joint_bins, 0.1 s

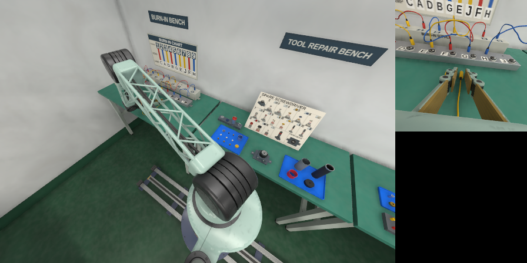R joints 14 75 75 -86 60 -33, 907 -521 828, -2 -89 -46, -100 2 0, 26. Torso joints 224. Base. Camera 23 147 1648, 36 -52 -78, -82 -57 0

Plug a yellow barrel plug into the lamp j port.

128 128 128 128 128 128 0 128 128 128 128
